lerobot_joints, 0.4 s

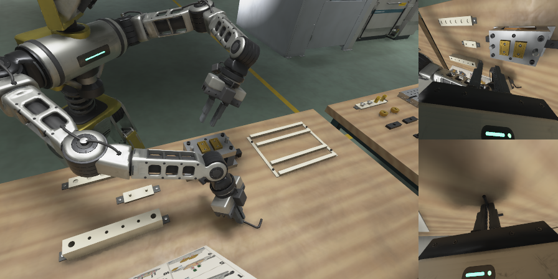R joints 76 11 -87 45 -120 57 42, 686 -110 15, 50 1 -86, -1 100 0, 6. L joints 108 19 -106 66 138 -79 -13, 499 18 218, -21 -45 -87, 77 47 -43, 24. Torso joints 412. Base. Camera 696 -438 627, -27 66 -70, 89 45 8
{"right_j1.pos": 76.0, "right_j2.pos": 10.7, "right_j3.pos": -86.6, "right_j4.pos": 45.2, "right_j5.pos": -120.2, "right_j6.pos": 56.7, "right_j7.pos": 42.0, "right_grip.pos": 5, "left_j1.pos": 108.2, "left_j2.pos": 18.9, "left_j3.pos": -105.6, "left_j4.pos": 66.4, "left_j5.pos": 137.8, "left_j6.pos": -79.1, "left_j7.pos": -13.2, "left_grip.pos": 22, "t1.pos": 412.1, "forward.pos": 0.0, "left.pos": 0.0, "turn_left.pos": 0.0}

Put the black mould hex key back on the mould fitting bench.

{"right_j1.pos": 76.0, "right_j2.pos": 10.5, "right_j3.pos": -86.6, "right_j4.pos": 45.1, "right_j5.pos": -120.2, "right_j6.pos": 56.7, "right_j7.pos": 41.9, "right_grip.pos": 18, "left_j1.pos": 108.2, "left_j2.pos": 18.9, "left_j3.pos": -105.6, "left_j4.pos": 66.4, "left_j5.pos": 137.8, "left_j6.pos": -79.1, "left_j7.pos": -13.2, "left_grip.pos": 22, "t1.pos": 412.1, "forward.pos": 0.0, "left.pos": 0.0, "turn_left.pos": 0.0}
